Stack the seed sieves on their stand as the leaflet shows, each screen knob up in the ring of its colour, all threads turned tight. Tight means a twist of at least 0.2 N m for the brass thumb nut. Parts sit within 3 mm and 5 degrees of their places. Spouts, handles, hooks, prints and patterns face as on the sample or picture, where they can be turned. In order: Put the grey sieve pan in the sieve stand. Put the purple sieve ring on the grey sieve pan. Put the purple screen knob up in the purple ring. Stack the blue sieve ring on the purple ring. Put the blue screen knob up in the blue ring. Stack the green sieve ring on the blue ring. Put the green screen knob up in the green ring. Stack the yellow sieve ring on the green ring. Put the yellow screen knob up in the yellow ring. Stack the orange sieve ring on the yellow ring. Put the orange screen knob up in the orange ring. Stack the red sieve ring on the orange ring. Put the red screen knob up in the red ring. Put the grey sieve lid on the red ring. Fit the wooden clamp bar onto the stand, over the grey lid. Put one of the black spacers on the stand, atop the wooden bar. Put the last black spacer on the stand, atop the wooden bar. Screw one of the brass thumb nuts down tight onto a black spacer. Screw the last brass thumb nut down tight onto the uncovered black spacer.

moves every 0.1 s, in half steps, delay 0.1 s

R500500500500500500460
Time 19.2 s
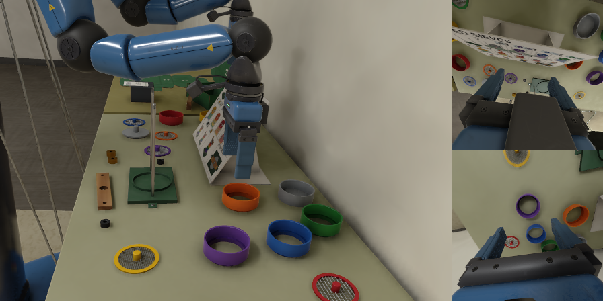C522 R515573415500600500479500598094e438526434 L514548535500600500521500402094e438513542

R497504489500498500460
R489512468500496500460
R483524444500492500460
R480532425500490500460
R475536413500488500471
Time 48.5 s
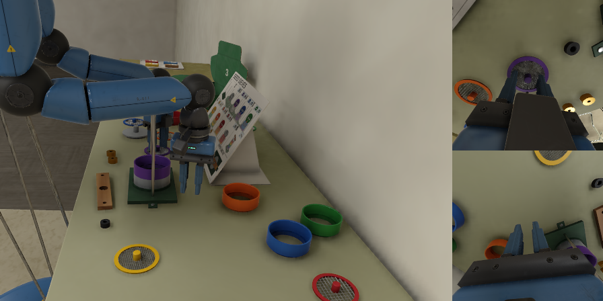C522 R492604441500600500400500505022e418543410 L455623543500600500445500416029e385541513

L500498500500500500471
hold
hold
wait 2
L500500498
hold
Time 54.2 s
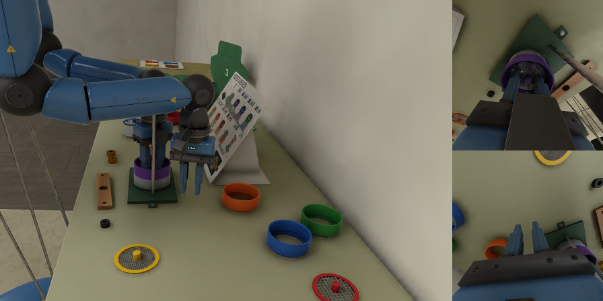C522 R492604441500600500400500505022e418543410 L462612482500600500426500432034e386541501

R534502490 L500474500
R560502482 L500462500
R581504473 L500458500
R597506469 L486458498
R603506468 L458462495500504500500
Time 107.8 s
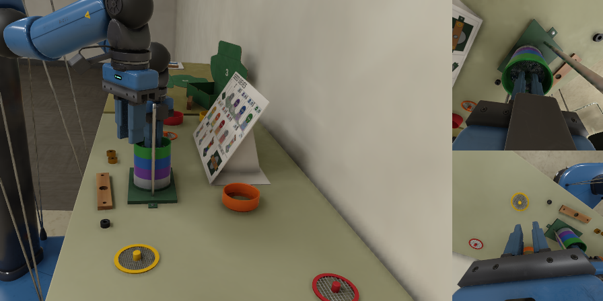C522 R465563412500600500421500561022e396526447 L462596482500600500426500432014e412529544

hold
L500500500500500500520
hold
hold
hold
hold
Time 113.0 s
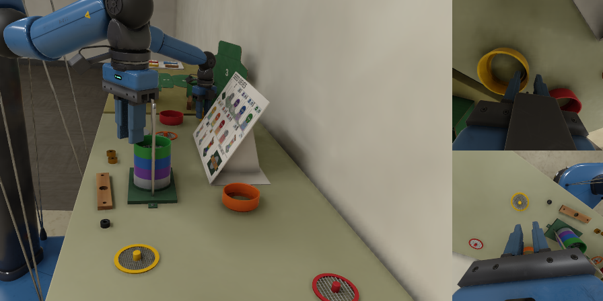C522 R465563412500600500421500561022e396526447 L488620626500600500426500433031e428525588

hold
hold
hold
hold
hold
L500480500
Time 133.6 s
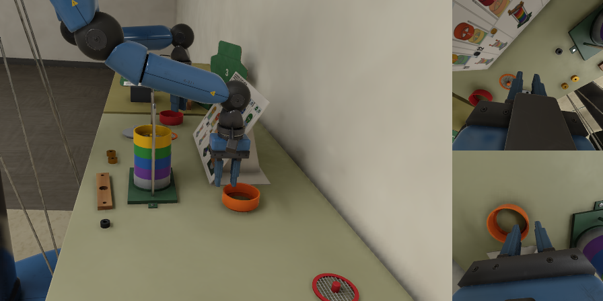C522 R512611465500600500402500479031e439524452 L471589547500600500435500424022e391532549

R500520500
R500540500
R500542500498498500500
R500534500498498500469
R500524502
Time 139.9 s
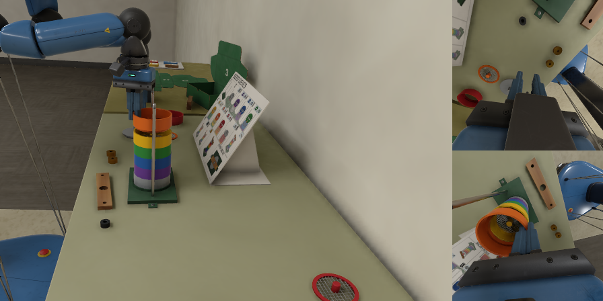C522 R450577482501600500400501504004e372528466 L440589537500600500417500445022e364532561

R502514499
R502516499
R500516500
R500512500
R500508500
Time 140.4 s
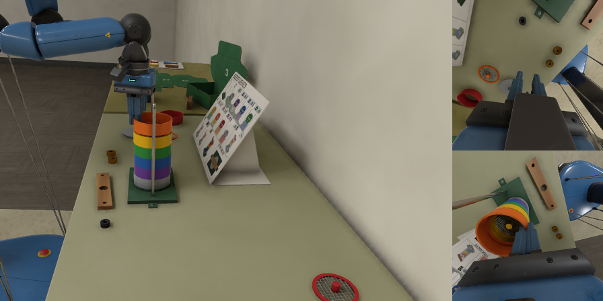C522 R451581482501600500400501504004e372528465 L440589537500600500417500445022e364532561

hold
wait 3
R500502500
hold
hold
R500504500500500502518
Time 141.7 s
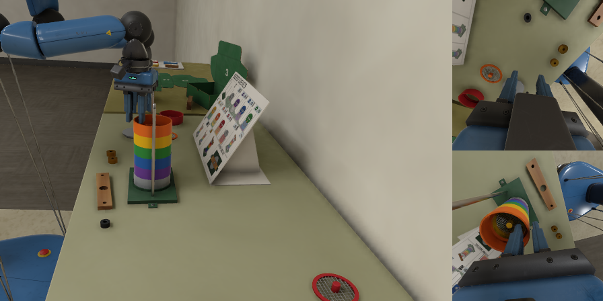C522 R451577482500600500400500505022e373528466 L443592544500600500417500445042e365532562

R487468468494500500500 L530532578
R477484436487500501500 L529536580
R468498414485500500500 L530536578
R464508404484500500500 L530536576
R463514402483500502500 L528540575
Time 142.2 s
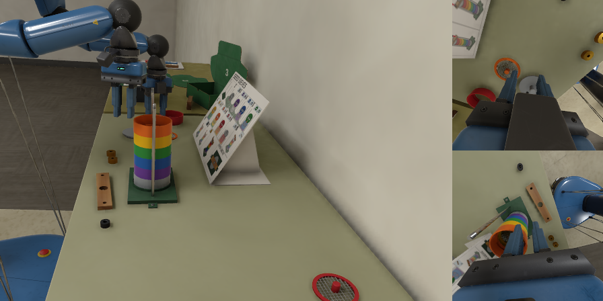C522 R445573464500599489400501504022e367531462 L451602566500600499417499445042e373530566

R465516402485500502500 L527544573
R466518405485500500500 L521542557
R464520404485498500500 L515536537
R462520404485498500500 L508524518
R464518404485500500500 L502512507
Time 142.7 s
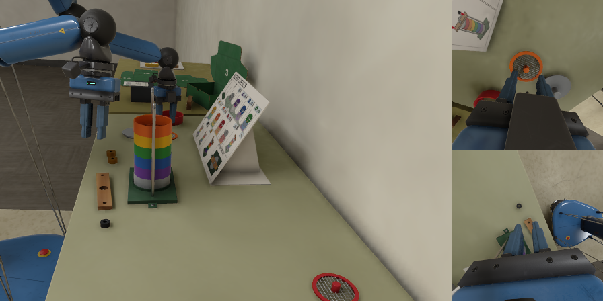C522 R434579435499597475400500504022e356533458 L456613580500600499417499445042e382527571

R467518409485500500500
R471518420487500501500
R478514439490500499500
R484508457492500500500
R493504480
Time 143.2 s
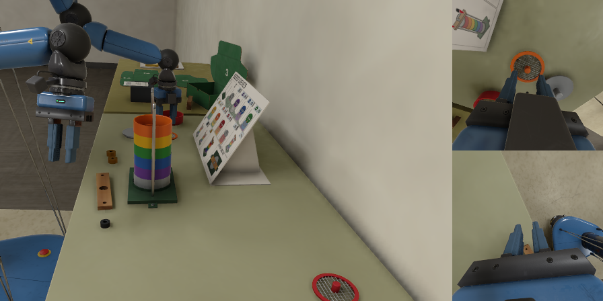C522 R428582417499594466400500504022e351534456 L456613580500600500417500445042e382527571

R500500494
hold
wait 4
R500498502
hold
hold
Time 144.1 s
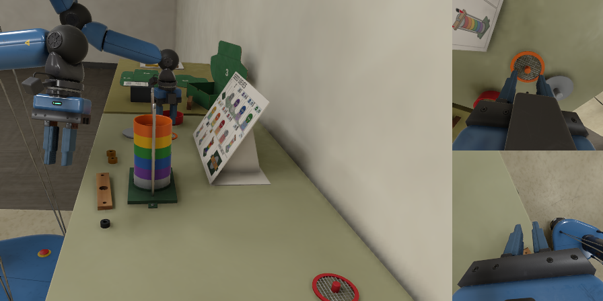C522 R428582417499594466400500504022e351534456 L456613580500600500417500445042e382527571

hold
L500520500
L500538500500498500500
L500542502
L501534502500500500460
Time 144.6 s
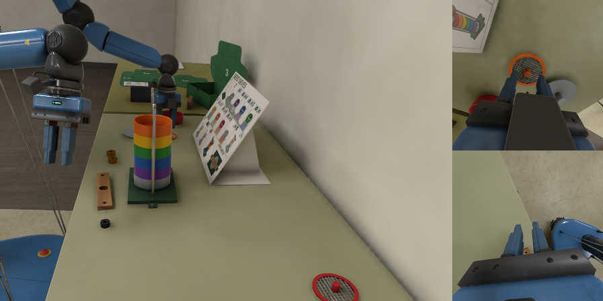C522 R428582417499594466400500504022e351534456 L456620580500600500417500444042e386525571

L500524500500500500460
L500514500500500498460
L498506500500500498464
hold
hold
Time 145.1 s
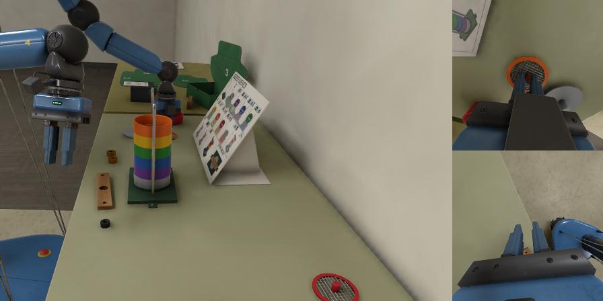C522 R428582417499594466400500504022e351534456 L456623580500600500417500444013e388524572

hold
hold
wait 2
L500480500
L501458496
L504440484501502502500
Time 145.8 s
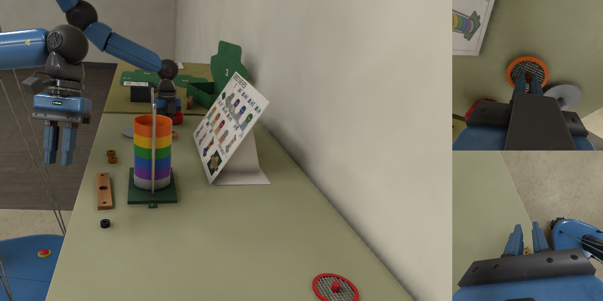C522 R428582417499594466400500504022e351534456 L457619580501600500417500444012e385525571

L507430471
L515430450
L520436429500502500500
L525440418
L526444414498502500500
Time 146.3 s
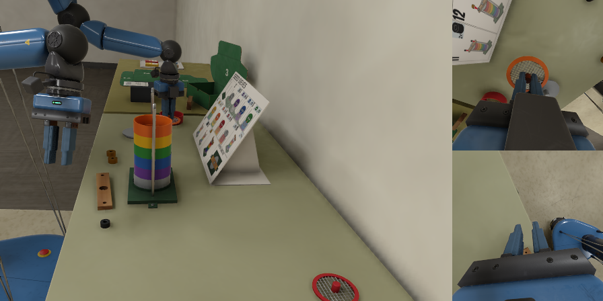C522 R428582417499594466400500504022e351534456 L461601564500600501416501446012e383526566

L526448412
L526450412500502502500
L527450410
L525452409498502500500
L525454409498504500500
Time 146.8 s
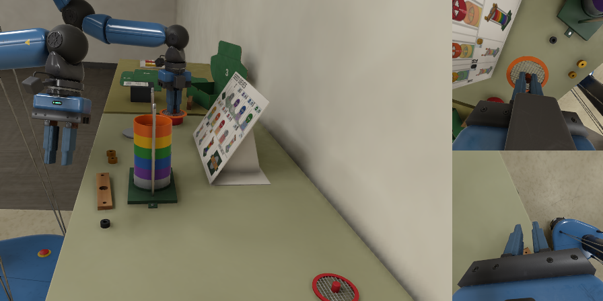C522 R428582417499594466400500504022e351534456 L469587539500600500415500447012e391522556

L526454407
L524454407500502500500
L519456408500502500500
L516458405500504500500
L512462402
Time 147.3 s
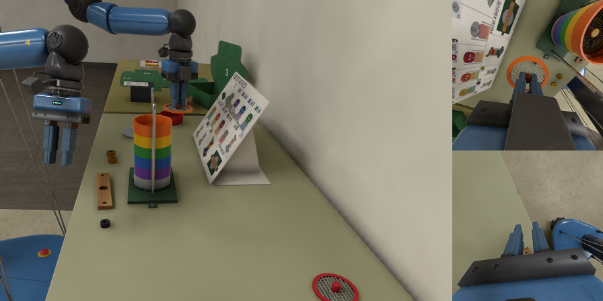C522 R428582417499594466400500504022e351534456 L475575513500600501414500450012e401512544

L500468401498502500500
L486472401498504500500
L463480408
L447490416500504500500
L447506439500504500500
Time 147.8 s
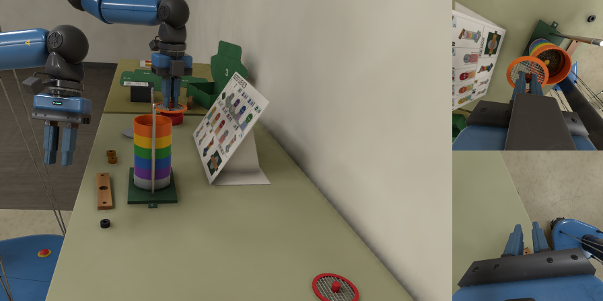C522 R428582417499594466400500504022e351534456 L468569487500600501412500452012e401506530

L460514461
L476516481498502500500
L489512493
L498506500
hold
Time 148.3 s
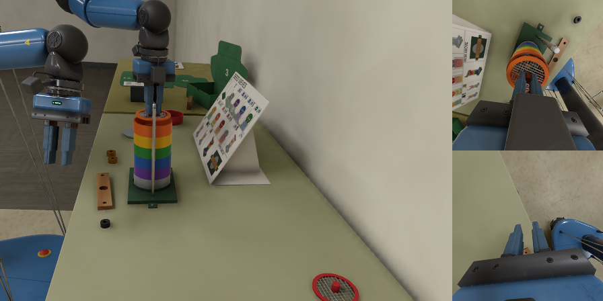C522 R428582417499594466400500504022e351534456 L462572482500600500411500454012e398508529

hold
hold
hold
hold
L500508502
L498518501
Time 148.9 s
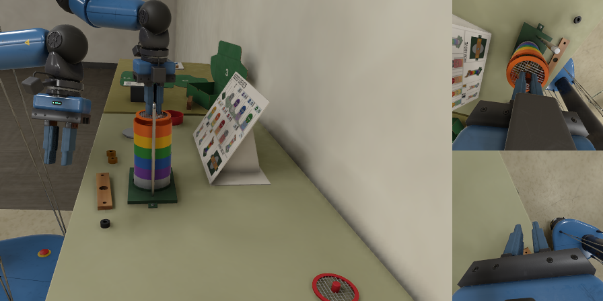C522 R428582417499594466400500504022e351534456 L462572482500600500411500454012e398508529

L498518501
L498516500
L500516500
L500516500
L500516502
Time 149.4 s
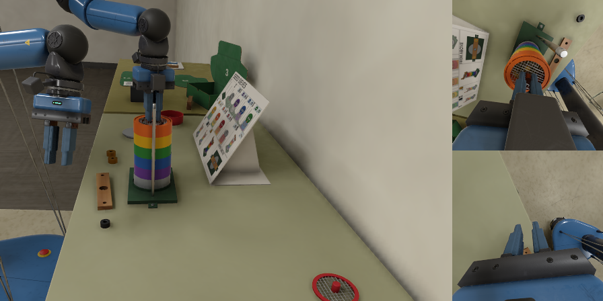C522 R428582417499594466400500504022e351534456 L462577482500600500411500454012e398507528

L500518500
L500518500
L500516500
hold
hold
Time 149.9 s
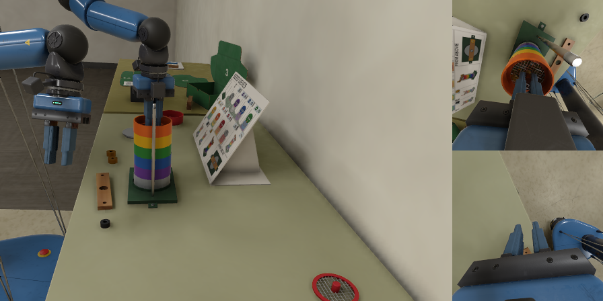C522 R428582417499594466400500504022e351534456 L462582482500600500411500454012e399506528

L498502500500500500522
hold
hold
hold
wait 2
L500496500
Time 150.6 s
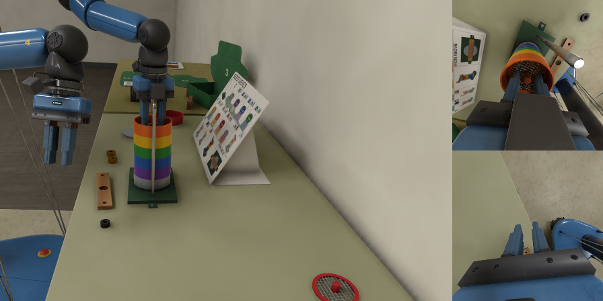C522 R428582417499594466400500504022e351534456 L462582482500600500411500454034e399506528

L500482500
L500466500
L500458502
L501454504502500500497
L514448518502500500497
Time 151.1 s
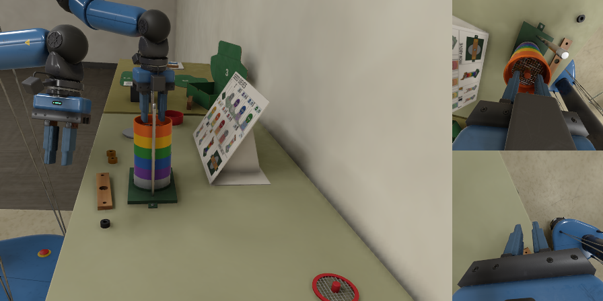C522 R428582417499594466400500504022e351534456 L462575482500600500411500454034e398508529

L530446536
L542470562
L547496582
L538514594
L524520599500498500500
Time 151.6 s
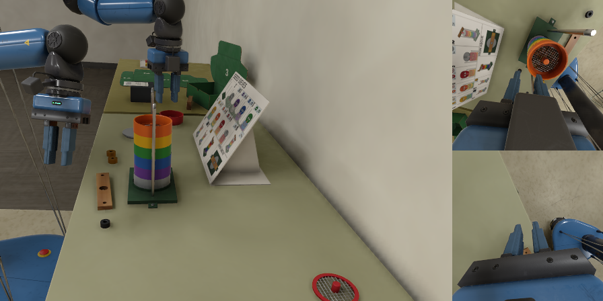C522 R428582417499594466400500504022e351534456 L472567497500600501411500454031e402509537

L505522602
L490522603500500500500
L483522601
L479522600
L477524599
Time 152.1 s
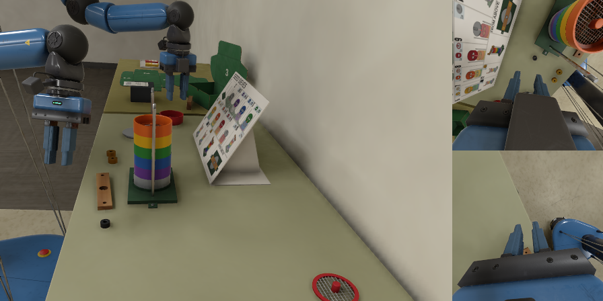C522 R428582417499594466400500504022e351534456 L471573526500600500412500453031e394519552

L477526599
L477526599
L475524599
L473524600
L473524600
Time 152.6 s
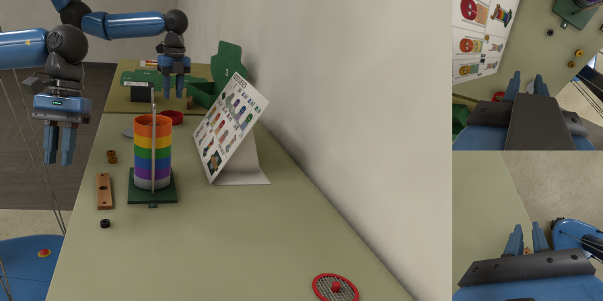C522 R428582417499594466400500504022e351534456 L464580553500600500412500453031e384526563

L473522598
L473524598
L471526598
L471528598
L472528596500502500500
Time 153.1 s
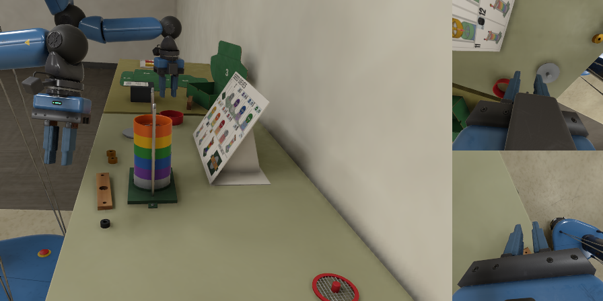C522 R428582417499594466400500504022e351534456 L456587581500600500412500453031e377529571

L470528595
L472528596
L472532594
L476546587
L479562573
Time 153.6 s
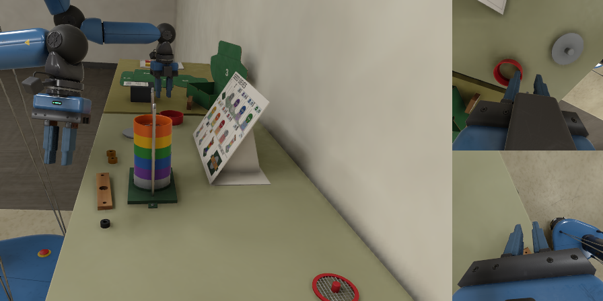C522 R428582417499594466400500504022e351534456 L448596607500600499411499454031e375529579

L486564546
L492554523
L496534507
L500516502
L500504500
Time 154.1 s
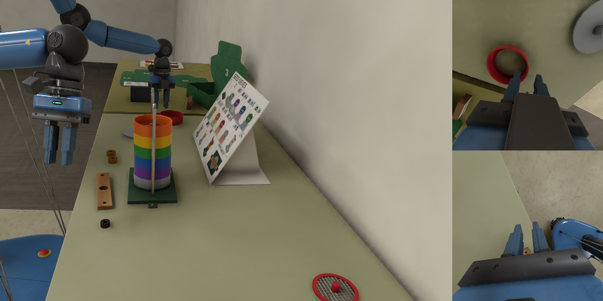C522 R428582417499594466400500504022e351534456 L445610617499600500411499454031e378527582

L500500500
hold
hold
L500520500
L502540500
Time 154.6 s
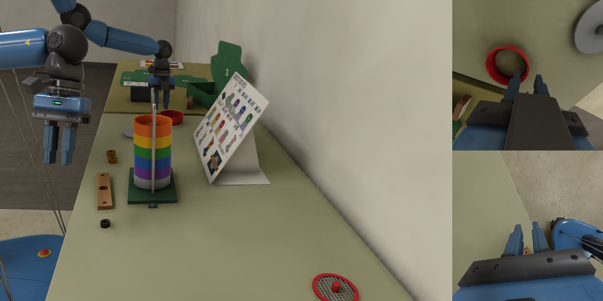C522 R428582417499594466400500504022e351534456 L445612617500600500411500454031e378527583

L502542500
L500536500500500498469
L498524500
L498514500
hold
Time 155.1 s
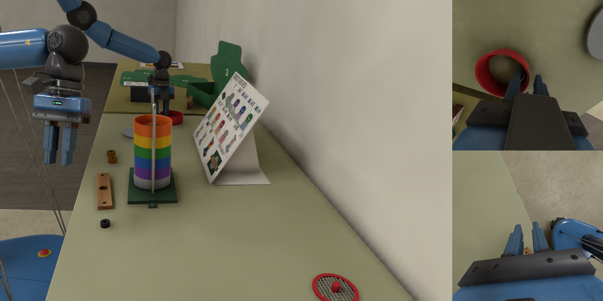C522 R428582417499594466400500504022e351534456 L445621617500600500411500454015e382525585

hold
hold
L500500500
hold
hold
L500480500
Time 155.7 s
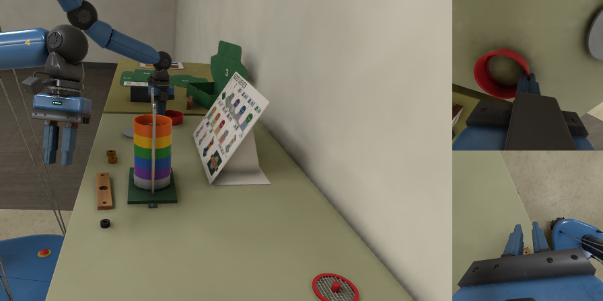C522 R428582417499594466400500504022e351534456 L445621617500600500411500454004e382525585

L500458498
L502440490500500502500
L505426479
L511424457
L515432434
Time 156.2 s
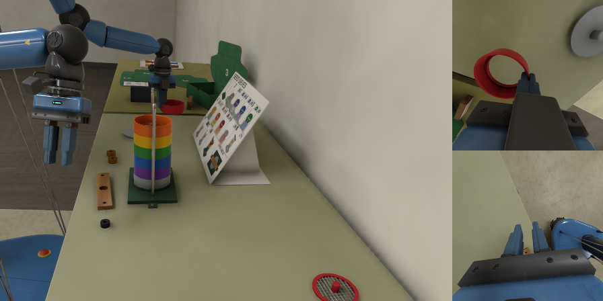C522 R428582417499594466400500504022e351534456 L447604612500600500411500454004e376528580

L519446416
L524460407
L527468404
L525468403
L525468403
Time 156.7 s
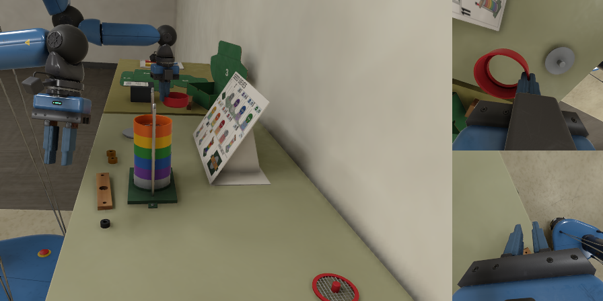C522 R428582417499594466400500504022e351534456 L453593587499600500411500454004e375529572

L525468403
L525470401
L525470401
L523472403
L525472401
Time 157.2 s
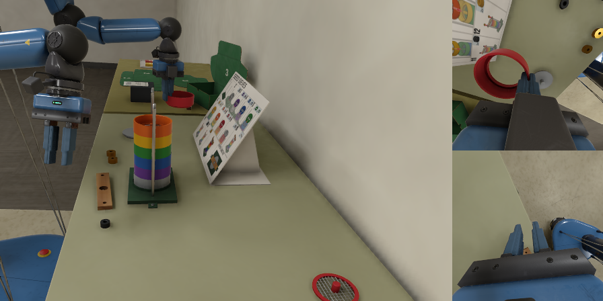C522 R428582417499594466400500504022e351534456 L460584559500600500411500454004e381527564

L523474401
L523474403
L525472403
L523470403
L521470402
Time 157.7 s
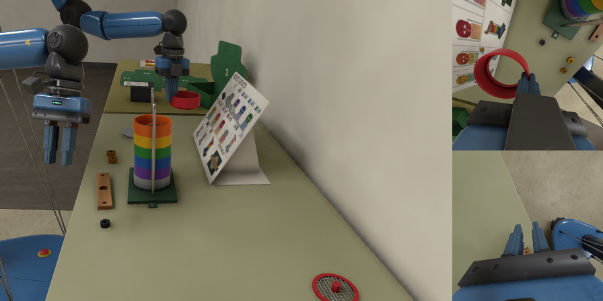C522 R428582417499594466400500504022e351534456 L467577532499600500411500454004e391522554

L519472402
L515472401500502500500
L509472399
L501472399
L488474400
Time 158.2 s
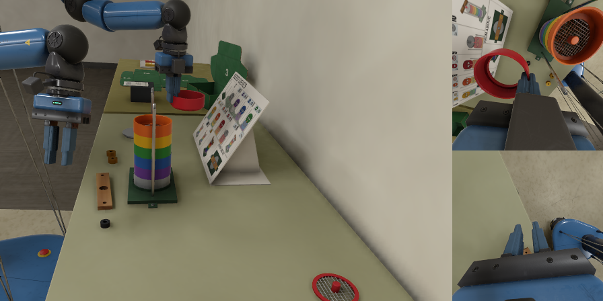C522 R428582417499594466400500504022e351534456 L470569504499600501411500455004e399512540

L470474406
L454474412
L440480421
L433492431
L444514453
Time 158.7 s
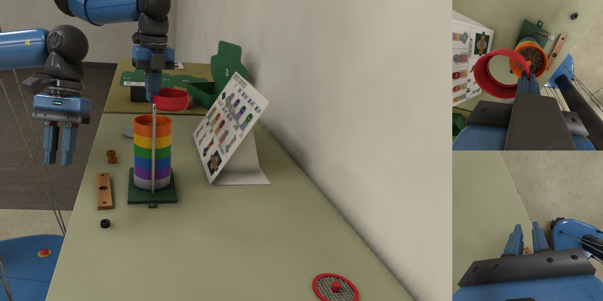C522 R428582417499594466400500504022e351534456 L457564480500600501411500455004e394510529

L464530472498498500500
L483530487
L495516495500500500500
hold
L500500500
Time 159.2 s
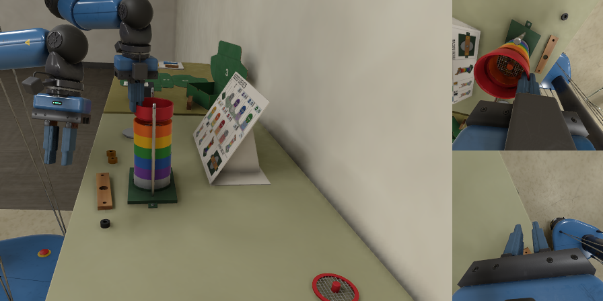C522 R428582417499594466400500504022e351534456 L452570476500600500411500454004e391512528

hold
hold
hold
L498506501
L498514501
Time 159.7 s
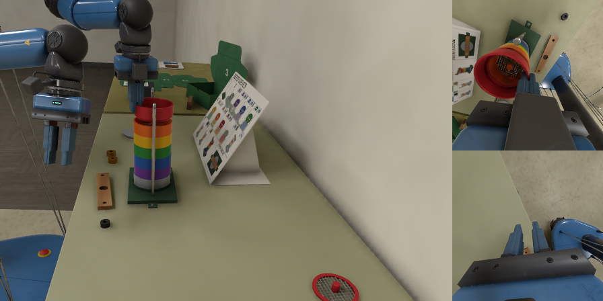C522 R428582417499594466400500504022e351534456 L452570476500600500411500454004e391512528

L498516501
L498514501
L500512502
L500508500
hold
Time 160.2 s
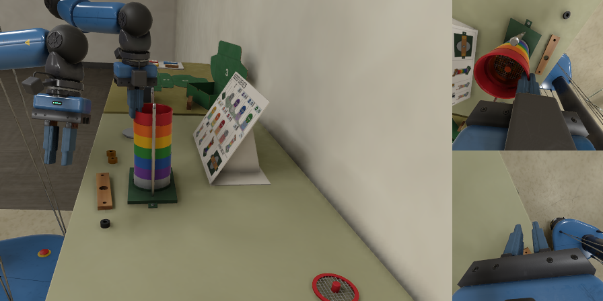C522 R428582417499594466400500504022e351534456 L452574477500600500411500454004e391512528

hold
L500500500500500500500
hold
L500500500500500500518
hold
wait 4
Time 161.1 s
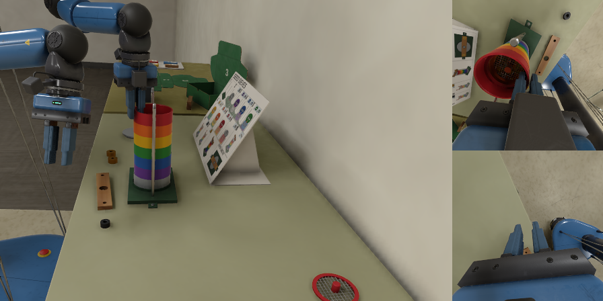C522 R428582417499594466400500504022e351534456 L452574477500600500411500454022e391512528

L498492501
L498476501
L500464500
L500458500
L492462515
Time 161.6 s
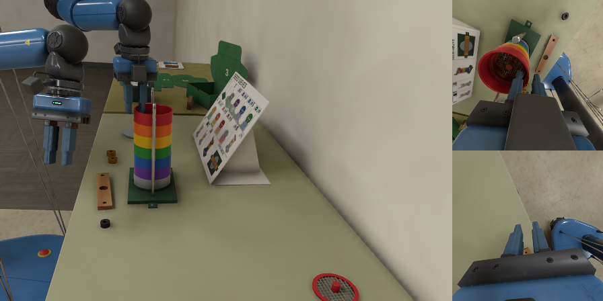C522 R428582417499594466400500504022e351534456 L452567477500600500411500454022e391513528

L478474540
L465492563
L459508578
L460524585
L461536581
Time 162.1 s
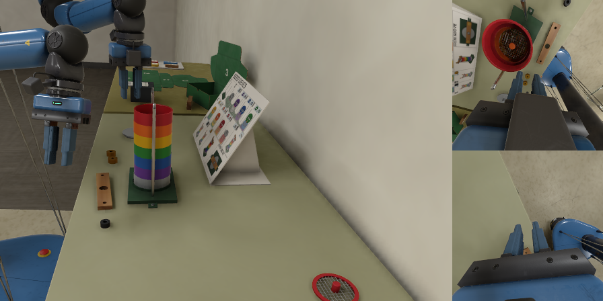C522 R428582417499594466400500504022e351534456 L444565491500600500411500454022e380524541

L464546577
L467552574
L469554573
L472556571
L472558571
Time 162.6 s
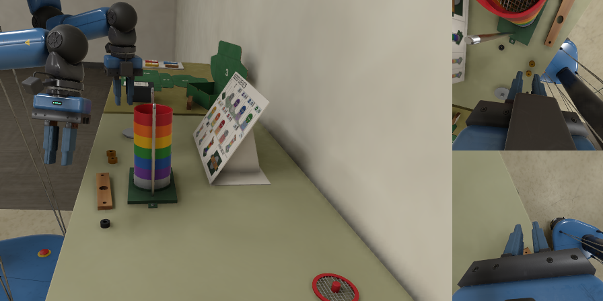C522 R428582417499594466400500504022e351534456 L435579512500600500411500454022e366531555

L470558569
L471556567
L474552563
L478544552
L484532537
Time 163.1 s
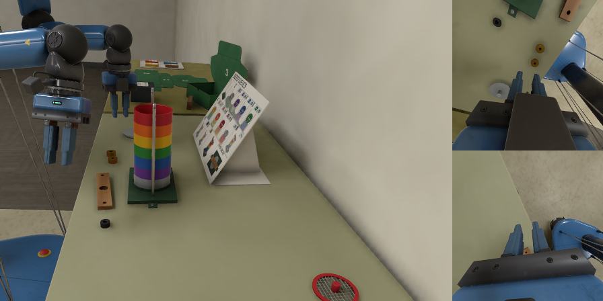C522 R428582417499594466400500504022e351534456 L427594531500600500411500454022e353534563

L490520522
hold
hold
hold
hold
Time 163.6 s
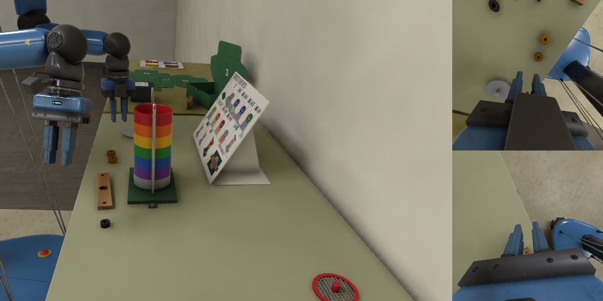C522 R428582417499594466400500504022e351534456 L425598535500600500411500454022e351534564

hold
B500497503
B500492509
B500486517
B501480523
